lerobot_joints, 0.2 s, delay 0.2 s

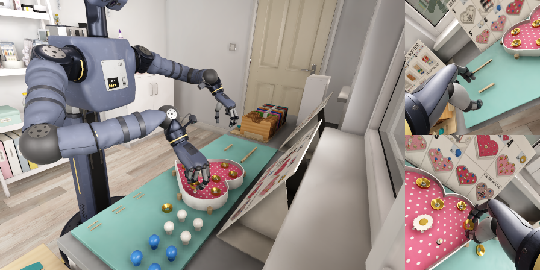R joints 56 40 -68 106 31 -84 73, 571 -173 77, 0 1 -100, 98 -22 0, 24, tips 15 25 125, 24 64 125, 6 63 125, -10 43 56, -22 42 51. L joints 54 61 -56 119 50 -72 45, 521 245 142, 0 0 -100, -99 16 0, 56, tips 15 -11 124, 24 -82 126, 6 -82 125, -10 -40 66, -22 -39 59. Torso joints 648. Base. Camera 804 -716 489, -35 85 -39, 92 40 6
{"right_j1.pos": 56.4, "right_j2.pos": 40.3, "right_j3.pos": -67.7, "right_j4.pos": 106.3, "right_j5.pos": 30.5, "right_j6.pos": -84.1, "right_j7.pos": 72.6, "right_grip.pos": 25, "right_thumb_x.pos": 15.1, "right_thumb_y.pos": 24.7, "right_thumb_z.pos": 124.6, "right_index_x.pos": 24.4, "right_index_y.pos": 64.3, "right_index_z.pos": 125.2, "right_middle_x.pos": 6.4, "right_middle_y.pos": 62.7, "right_middle_z.pos": 125.3, "right_ring_x.pos": -9.9, "right_ring_y.pos": 43.0, "right_ring_z.pos": 55.6, "right_little_x.pos": -21.7, "right_little_y.pos": 41.7, "right_little_z.pos": 50.6, "left_j1.pos": 53.6, "left_j2.pos": 61.1, "left_j3.pos": -56.0, "left_j4.pos": 119.4, "left_j5.pos": 50.4, "left_j6.pos": -72.0, "left_j7.pos": 44.7, "left_grip.pos": 58, "left_thumb_x.pos": 15.4, "left_thumb_y.pos": -11.2, "left_thumb_z.pos": 124.3, "left_index_x.pos": 23.6, "left_index_y.pos": -81.9, "left_index_z.pos": 125.6, "left_middle_x.pos": 6.4, "left_middle_y.pos": -82.4, "left_middle_z.pos": 125.4, "left_ring_x.pos": -10.2, "left_ring_y.pos": -40.4, "left_ring_z.pos": 66.0, "left_little_x.pos": -21.6, "left_little_y.pos": -38.6, "left_little_z.pos": 59.2, "t1.pos": 647.7, "forward.pos": 0.0, "left.pos": 0.0, "turn_left.pos": 0.0}

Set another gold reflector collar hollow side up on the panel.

{"right_j1.pos": 55.5, "right_j2.pos": 40.3, "right_j3.pos": -69.6, "right_j4.pos": 104.7, "right_j5.pos": 29.2, "right_j6.pos": -81.4, "right_j7.pos": 73.5, "right_grip.pos": 9, "right_thumb_x.pos": 16.1, "right_thumb_y.pos": 38.8, "right_thumb_z.pos": 121.3, "right_index_x.pos": 23.2, "right_index_y.pos": 57.9, "right_index_z.pos": 123.5, "right_middle_x.pos": 6.2, "right_middle_y.pos": 56.6, "right_middle_z.pos": 123.1, "right_ring_x.pos": -10.0, "right_ring_y.pos": 43.3, "right_ring_z.pos": 55.5, "right_little_x.pos": -20.9, "right_little_y.pos": 40.9, "right_little_z.pos": 51.0, "left_j1.pos": 53.6, "left_j2.pos": 61.1, "left_j3.pos": -56.0, "left_j4.pos": 119.4, "left_j5.pos": 50.5, "left_j6.pos": -72.1, "left_j7.pos": 44.6, "left_grip.pos": 58, "left_thumb_x.pos": 15.5, "left_thumb_y.pos": -11.3, "left_thumb_z.pos": 124.3, "left_index_x.pos": 24.1, "left_index_y.pos": -81.9, "left_index_z.pos": 125.6, "left_middle_x.pos": 6.3, "left_middle_y.pos": -81.8, "left_middle_z.pos": 125.3, "left_ring_x.pos": -10.2, "left_ring_y.pos": -40.6, "left_ring_z.pos": 65.9, "left_little_x.pos": -21.0, "left_little_y.pos": -38.7, "left_little_z.pos": 59.4, "t1.pos": 647.4, "forward.pos": 0.0, "left.pos": 0.0, "turn_left.pos": 0.0}
